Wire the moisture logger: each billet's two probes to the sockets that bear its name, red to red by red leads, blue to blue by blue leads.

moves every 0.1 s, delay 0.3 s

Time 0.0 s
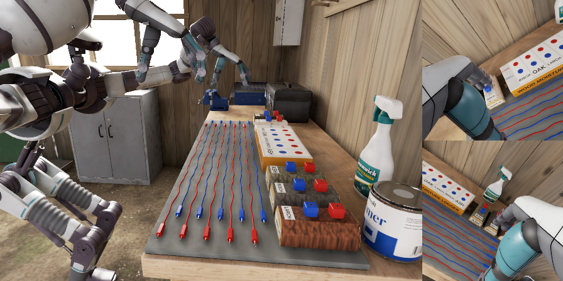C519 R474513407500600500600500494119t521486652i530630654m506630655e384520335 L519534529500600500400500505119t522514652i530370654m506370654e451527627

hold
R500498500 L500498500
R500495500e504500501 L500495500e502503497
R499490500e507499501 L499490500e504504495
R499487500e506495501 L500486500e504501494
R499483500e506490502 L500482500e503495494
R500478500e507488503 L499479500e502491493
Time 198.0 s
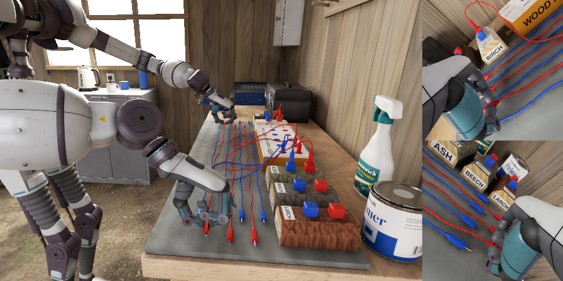C519 R498581361506599487599492491000t524545633i527571635m509554588e362515327 L516582559509599512401508508000t524455633i528429635m509446588e401512632

R513473501514507493500t500503499i500496499m500500501 L510475483486491494500e500503499
R516477501514508492500t500504498i501496498 L512479483485491493500t501495498i501506497e500507497
R517481501514508492500i501495498m500500499 L513483483485491494500t501494498i501507497m500500499
R518482501514508492500t500505498i501495497 L514484483485491494500t501493497i501507496
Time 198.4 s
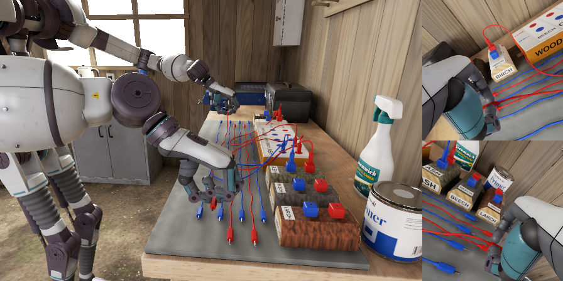C519 R504568362516599505597486478000t524545633i527571635m509554588e361512325 L520570551517598494402517494000t524454633i528429636m509446588e401512633

R518483500514508492500t501506498i501494497m500500497e501503502 L514486483485490493500i501508496m500500499
R518486501514508492500m500500497 L514489483485490493500
R518487501514508492500t501507497i501493496 L515490483485491493500t501491496i502509495m500500499
R519490501514508492500m500501497 L516493483485491493500
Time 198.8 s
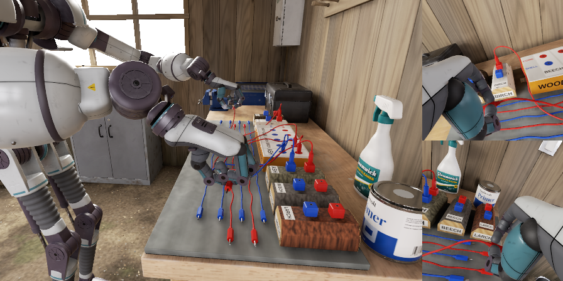C519 R511561363527594521592482465000t524545633i527571635m509554587e361514326 L526563544527594477405522478000t524454633i527429636m509446587e402517630

R520491501514508491500t501507497i502492496 L516494484485490493500
R520493501514508491500t501508496i502491495m500501498 L517494484485490493500t501490495i501511494m500500499
R520494501513508492500m500500498 L517496483485491494500e504524480
R520495501513508492500t501509496i502490495m500500499 L517498484485491494500e503525478
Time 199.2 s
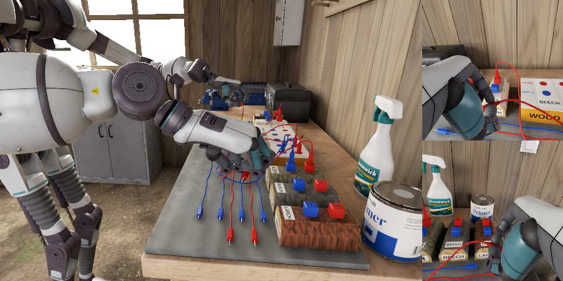C519 R520555364541584536585480450000t524546633i527571635m509555583e363519329 L534559536540583462412524459000t524454633i528429636m509446586e403526624

R521496502514508492500i502490494 L517499485486490493500t501489495i502512493m500500499e502529475
R521498501514508492500t501510496m500500501 L517501485486490493500e501531471
R521500501513508492500t501511495i501489493 L518503485485490493500t502488494i503513492m500499498e500532468
R521501501513508491500 L518503486485490493500
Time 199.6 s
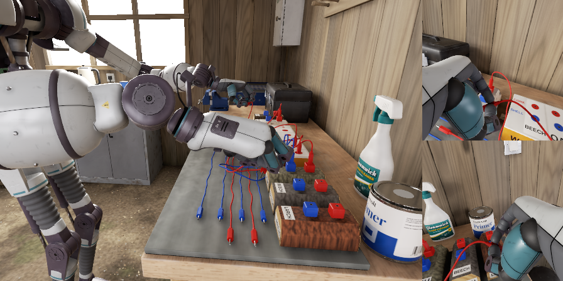C519 R529552365554570547576483437000t524546633i528570636m509555582e366528335 L542557528553569451421520443000t524454633i527429636m509446585e405536614

R521505501514508492500i502488493m500500501 L518506487485490493500t502487493i503514491
R521507501514509492500t502512494 L518509488485490493500
R520507501514509492500i503487492 L518510489486490493500t501486493i502515491m500500499
R518511501513508492500 L517512491486491494500e498526459
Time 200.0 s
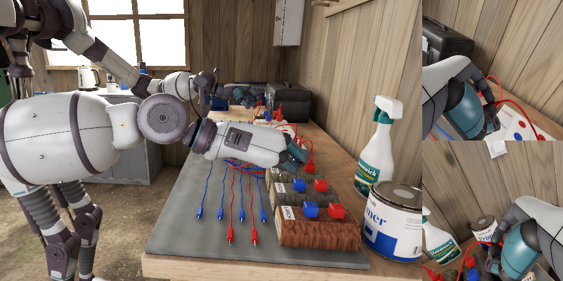C519 R540551366568550553566491425000t524546633i528570636m509555583e371539345 L551557521568549446433512427000t524454633i528429636m509445583e405550600

R517511500511507493500t501513493i501486491 L515512493488491494500t502485492i503516490e498522463
R512511500508505495500 L511510496491493495500e498516471
R507508501505504497500t502514493i501485491m500500499 L506508498495496497500t502484491i502517489m500500499e497510480
R502503500t502515492i502484490 L503502500498498498500t502483491e498505490
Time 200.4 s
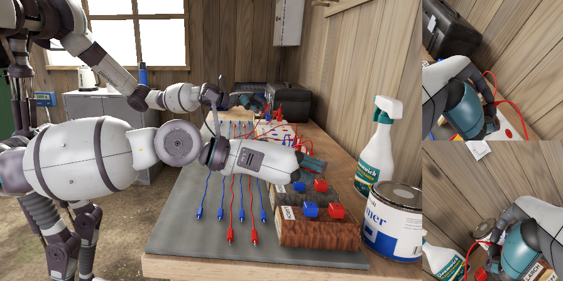C519 R548555366578533553557499418000t525546633i529570636m509555583e376552359 L559562518578533447443502418000t524454633i530430636m509445583e404561583

Rm500500497 L500502500499499500500t503486493i497513492m500500497
Rt502512494i501487492m500500496 Lt503491495i498510494m500499497
R501499501500500499500t501509496i499490494
Rm500501498
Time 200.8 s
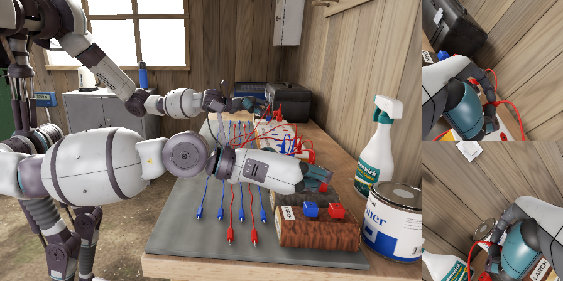C519 R549557366580530552555501416000t525546633i531570636m509555581e378555363 L560563518580530448445500416000t522453633i528430636m509445581e403563578

hold
hold
hold
hold
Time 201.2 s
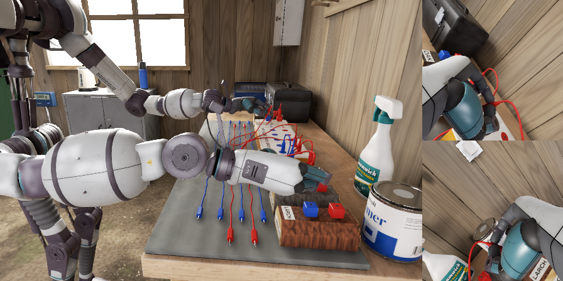C519 R550556366580529552555500416000t525546633i528570636m509556578e378556364 L560563518580530448445500416000t523454633i527430636m509444579e404563578

R500499499 L499500499
hold
hold
hold
hold
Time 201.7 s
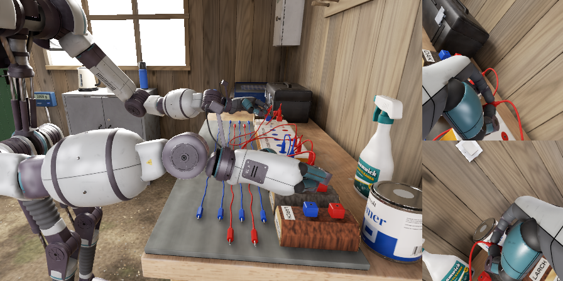C519 R550556366580529552555500416000t525546633i528570636m509556578e378555364 L560563517580530448445500416000t523454633i527430636m509444579e403563578

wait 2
R503500504 L503499497
R506499508 L507499493500500499500
R512499514501500499500 L513498486
R517500519 L518499481499500499500
R520501523501501498500 L522499477498500498500e518495474
R521501523501501497500 L523501476498500498500
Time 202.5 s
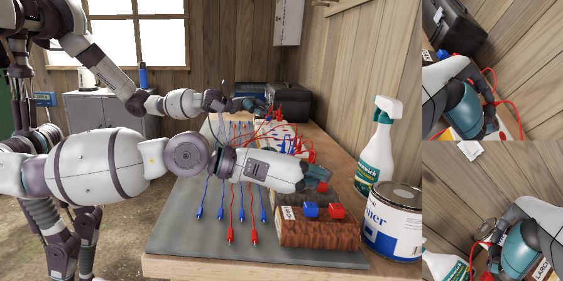C519 R552556369580529553555500416000t525546633i528570636m509556578e380556367 L563562514580529448445501416000t523454633i527430636m509444579e406563574

R520504524502500497500t502510495i501489493 L523502476498500497500t504488495i502513492
R520505522503500496500t502509496i501490494 L521506477498500496500t505486493i503515490
R517511519503501495500 L518510480497499495500t505484492i504517489
R513515514503501495500 L515513486497499495500t505482490i504519487e507500472
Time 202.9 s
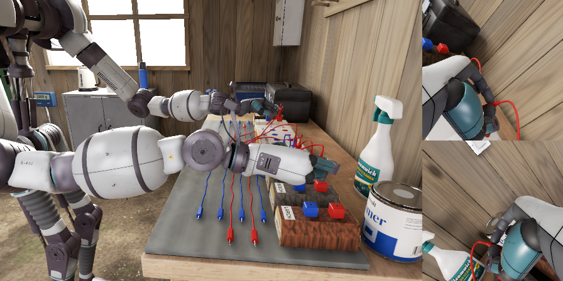C519 R561556379581525553555500416000t525546633i528570636m509556578e389559378 L573562504581525447445500417000t523454633i527430636m509444579e413561562

R507513508t502511495i503489493 L508513492498500497500t505480489i504521485
R503507503t501510495i502489493 L503509497i504520486m500500499
R500505501i502490494 L500507499t503481490i503518488
R499507500t501509496 L499508500t503485493i503515491m500500498
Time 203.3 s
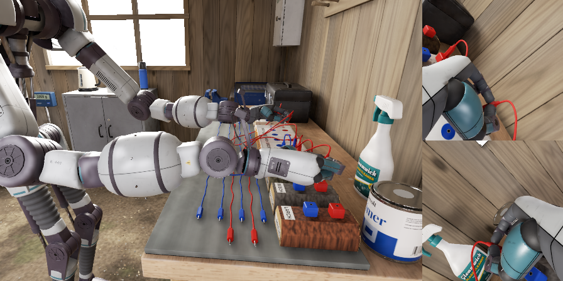C519 R567561385583518553554500416000t525546633i527570636m509556578e394561387 L579566498582518446445501416000t523454633i527430636m509444579e417561551

R500508499 L499508501t502489495i501512494
R501506499 L500506501t502490495i501511494
Rt502510495i502489493 Lt503488495i503513493m500500501
Lt503488494
